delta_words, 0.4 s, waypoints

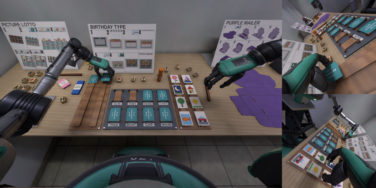R 334 323 269, 0 100 1, -100 0 0, 44, tips 15 17 124, 24 76 125, 6 77 125, -10 40 67, -21 39 59. L -229 442 449, 0 100 1, -100 0 -1, 52, tips 15 -12 125, 24 -79 125, 7 -79 125, -10 -40 61, -21 -39 55. Base. Head 0 48. Camera 493, 0 82 57, 100 0 0

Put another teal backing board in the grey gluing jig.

R right 0t500501501i500500500m500500500r500501499l500500500 L right 81 up 5 near 59 tipnear 1 close 15t500493500i499502501m500503499r500499497l500499498 B500500500 E500500
